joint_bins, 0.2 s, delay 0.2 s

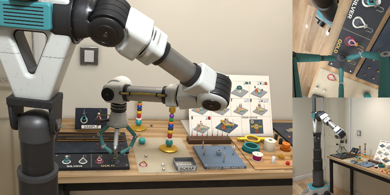R joints 31 57 -80 133 41 -83 69, 299 -188 24, -4 0 -100, 99 13 -4, 34, tips 0 -24 167, 20 12 167, -21 12 167. Torso joints 522. Base. Camera -911 -409 720, 94 9 -33, 12 -99 7

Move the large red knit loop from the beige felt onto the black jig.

125 135 131 118 133 142 121 50 128 128 128 128 128 128 128 128 128 128 128 128 128
